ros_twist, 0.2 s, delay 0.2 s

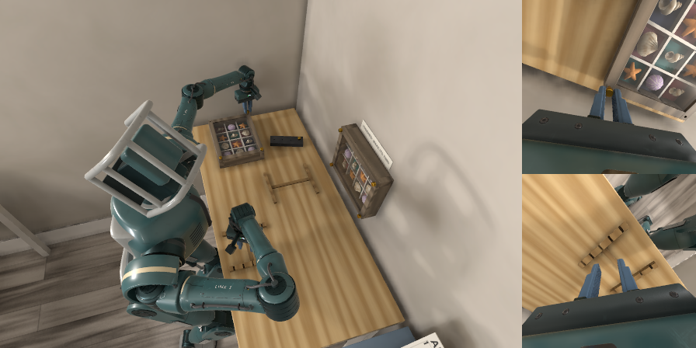R 271 -20 122, 2 -1 -100, -95 31 -2, 31. L 308 736 87, 0 -1 -100, -93 -38 0, 14. Base. Camera 284 -539 1180, 4 62 -78, 100 -7 0

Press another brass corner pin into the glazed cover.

right_twist: {linear: {x: 0.000, y: 0.000, z: 0.000}, angular: {x: 0.00, y: 0.00, z: 0.00}}
right_gripper: {position: 0.031}
left_twist: {linear: {x: 0.005, y: 0.000, z: -0.025}, angular: {x: 0.00, y: 0.00, z: 0.00}}
left_gripper: {position: 0.000}
cmd_vel: {linear: {x: 0.000, y: 0.000}, angular: {z: 0.00}}
